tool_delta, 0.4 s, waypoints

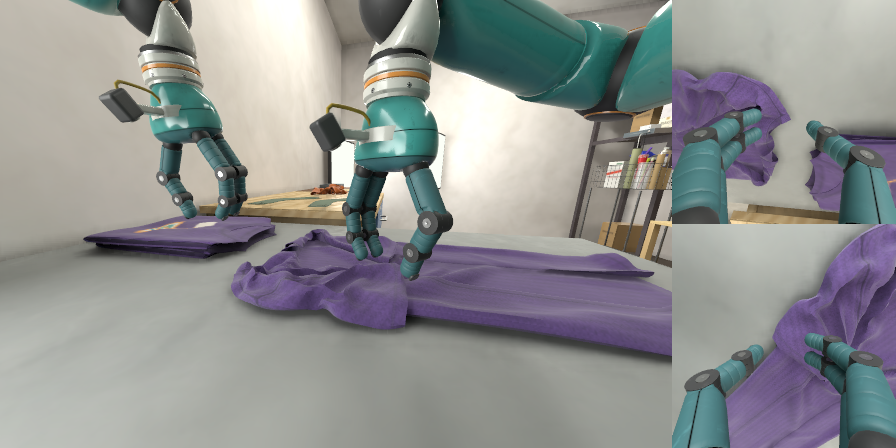R 55 81 230, 0 100 0, -50 0 87, 45, tips 0 -32 146, 12 31 147, -12 31 147. L -180 41 312, 9 99 8, -96 7 27, 49, tips 0 34 146, 12 -33 147, -12 -33 147. Base. Head -26 12. Camera 166, 0 21 98, 100 0 0

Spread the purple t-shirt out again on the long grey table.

R500500500500500498491t500507498i500496499m500495499 L500500500500500500501t500500500i500500500m500500500 B500500500
